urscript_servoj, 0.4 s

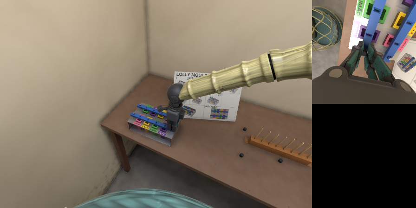R joints 110 9 55 108 102 54 2, 609 126 130, 0 1 -100, 100 -6 0, 14. Torso joints 728. Base. Camera 127 30 779, 66 26 -71, 37 -93 0
servoj([1.9248, 0.1494, 0.9523, 1.8823, 1.7802, 0.9415, 0.0408])
rq_move(224)
set_torso([0.728])
set_base([0.000, 0.000, 0.0000])

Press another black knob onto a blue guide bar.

servoj([1.9298, 0.1529, 0.9594, 1.8830, 1.7918, 0.9506, 0.0334])
rq_move(199)
set_base([0.000, 0.000, -0.0001])
